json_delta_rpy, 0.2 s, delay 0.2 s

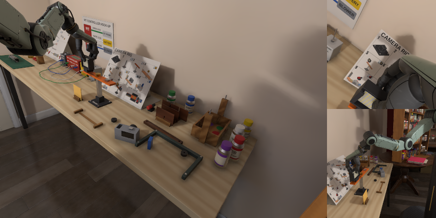R 158 764 1044, 3 -3 -100, 78 63 0, 18, tips 20 37 148, 31 74 150, 8 74 149, -13 52 68. Base. Camera 405 -323 1354, 18 85 -50, 98 -15 11

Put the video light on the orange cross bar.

{"arm": {"position": {"x": -0.4, "y": 0.1, "z": -1.5}, "grip": 0.02}}
